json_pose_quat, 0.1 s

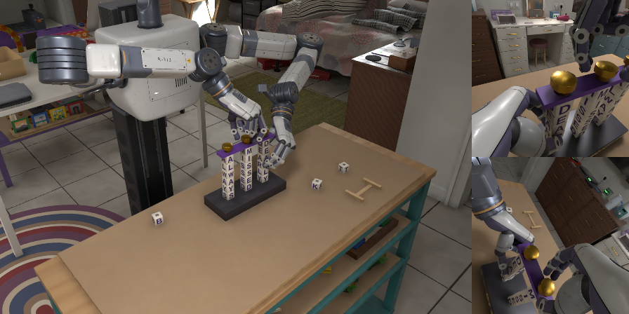R 478 -2 1014, 0 0 -100, 82 57 0, 33, tips 15 22 125, 24 71 126, 7 71 126, -10 40 66, -21 39 59. L 481 66 907, -13 -63 -77, -98 21 0, 19, tips 15 -30 125, 24 -65 125, 6 -63 125, -10 -43 56, -22 -42 51. Base. Camera 1189 -668 1564, -63 56 -53, 67 74 -1
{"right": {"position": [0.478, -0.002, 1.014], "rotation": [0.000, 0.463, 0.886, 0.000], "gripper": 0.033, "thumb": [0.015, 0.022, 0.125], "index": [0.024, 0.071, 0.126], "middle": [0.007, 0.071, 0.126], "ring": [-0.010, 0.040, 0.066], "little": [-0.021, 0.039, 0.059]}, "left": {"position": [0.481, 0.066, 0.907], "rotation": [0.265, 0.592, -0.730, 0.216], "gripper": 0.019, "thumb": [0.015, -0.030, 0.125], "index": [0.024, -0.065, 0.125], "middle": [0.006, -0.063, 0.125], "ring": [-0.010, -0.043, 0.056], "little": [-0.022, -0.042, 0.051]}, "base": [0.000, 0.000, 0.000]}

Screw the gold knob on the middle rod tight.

{"right": {"position": [0.479, -0.002, 1.014], "rotation": [-0.002, 0.294, 0.956, 0.000], "gripper": 0.034, "thumb": [0.015, 0.023, 0.125], "index": [0.024, 0.072, 0.126], "middle": [0.006, 0.071, 0.126], "little": [-0.021, 0.039, 0.060]}, "left": {"rotation": [0.265, 0.593, -0.729, 0.217], "gripper": 0.004, "thumb": [0.017, -0.052, 0.117], "index": [0.022, -0.053, 0.122], "middle": [0.006, -0.053, 0.121], "little": [-0.021, -0.042, 0.051]}}
